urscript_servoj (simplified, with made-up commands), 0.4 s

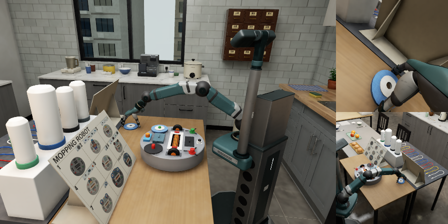R joints -45 48 60 35 0, 572 533 875, 0 0 -100, 71 71 0, 96, tips 15 -12 123, 24 104 125, 7 106 125. Torso joints 473. Base. Camera -623 1101 1495, 75 -55 -37, -59 -81 2
servoj([-0.7847, 0.8328, 1.0534, 0.6107, 0.0017])
rq_move(0)
set_thumb([0.015, -0.012, 0.123])
set_index([0.024, 0.104, 0.125])
set_middle([0.007, 0.106, 0.125])
set_torso([0.473])
set_base([0.000, 0.000, 0.0000])

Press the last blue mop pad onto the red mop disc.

servoj([-0.7846, 0.8410, 1.0554, 0.6007, 0.0016])
rq_move(1)
set_thumb([0.016, -0.012, 0.123])
set_index([0.024, 0.105, 0.125])
set_middle([0.007, 0.107, 0.125])
set_base([0.000, 0.000, 0.0002])
